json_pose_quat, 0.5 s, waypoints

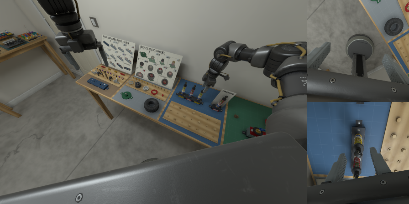R 562 -491 161, 0 -1 -100, -92 39 0, 50. L 550 169 460, 0 0 -100, 0 -100 0, 110. Base. Camera 122 -14 724, 57 -11 -81, -20 -98 0
{"right": {"position": [0.562, -0.491, 0.161], "rotation": [0.001, 0.553, -0.833, 0.003], "gripper": 0.050}, "left": {"position": [0.550, 0.169, 0.460], "rotation": [0.000, 1.000, 0.000, -0.001], "gripper": 0.110}, "base": [0.000, 0.000, 0.000]}

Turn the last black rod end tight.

{"right": {"position": [0.563, -0.473, 0.208], "rotation": [0.003, 0.601, -0.799, 0.000]}, "left": {"position": [0.550, 0.168, 0.460]}, "base": [0.000, 0.000, -0.001]}
